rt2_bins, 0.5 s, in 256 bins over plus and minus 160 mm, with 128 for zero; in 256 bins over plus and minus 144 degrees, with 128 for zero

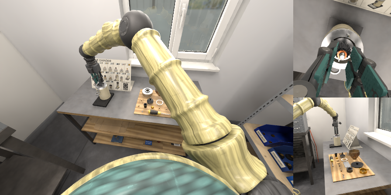R 881 186 199, 0 0 -100, -43 -90 0, 26. Camera 130 -21 665, 69 -18 -70, -26 -97 0

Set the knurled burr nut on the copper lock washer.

0 94 73 139 128 128 128 189
